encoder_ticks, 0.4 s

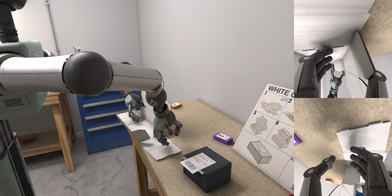R joints 96 50 -111 100 -49 -3 -39, 614 -219 919, 32 26 -91, -95 8 -31, 37, tips 0 -28 145, 23 27 146, 0 26 147, -23 26 147. L joints 55 52 -71 100 -40 3 -49, 575 89 901, 28 -72 -64, 96 18 21, 55, tips 0 37 145, 23 -34 145, 0 -36 147, -23 -36 147. Torso joints 752. Base. Camera 315 -934 1367, 26 91 -33, 95 -30 -7
3145,2615,782,3181,1485,2015,1608,37,0,-28,145,23,27,146,0,26,147,-23,26,147,2673,2638,1242,3191,1593,2088,1491,55,0,37,145,23,-34,145,0,-36,147,-23,-36,147,752,0,0,2048

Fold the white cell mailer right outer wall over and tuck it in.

3120,2498,767,3000,1512,2072,1572,37,0,-28,145,23,27,146,0,27,147,-23,27,146,2653,2638,1230,3189,1609,2076,1469,53,0,35,145,23,-67,145,0,-36,147,-23,-35,147,751,0,0,2048
